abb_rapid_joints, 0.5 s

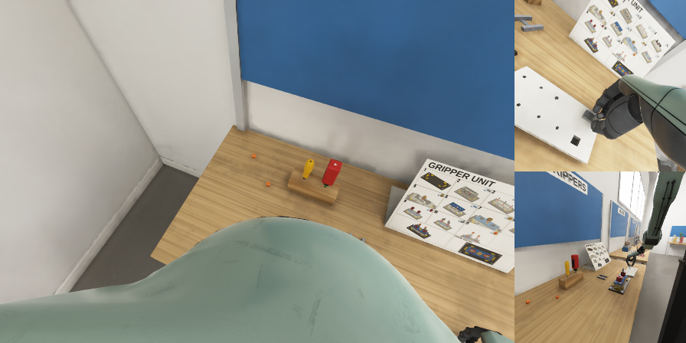R joints 93 34 46 38 -79 -91, 173 -592 56, 0 0 -100, 99 -17 0, 14, tips 20 39 149, 31 73 150, 8 71 150, -13 48 80. Torso joints 828. Base. Camera 95 15 942, 49 12 -86, 24 -97 0
MoveAbsJ [93.1,34.4,46.2,37.7,-78.6,-90.7], vmax, fine, tool0;
g_MoveTo 14.3;
Set_thumb [20.0,38.8,148.7];
Set_index [30.7,72.8,150.2];
Set_middle [8.2,71.5,150.3];
Set_ring [-13.5,48.1,79.7];
Set_torso [827.7];
Set_base [0.0,0.0,0.0];

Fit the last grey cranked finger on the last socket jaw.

MoveAbsJ [93.1,34.6,45.3,37.9,-77.9,-91.2], vmax, fine, tool0;
g_MoveTo 0.0;
Set_thumb [19.9,46.7,147.0];
Set_index [30.5,65.0,149.1];
Set_middle [8.3,64.1,148.4];
Set_ring [-13.5,48.6,78.7];
Set_base [0.1,0.0,0.0];
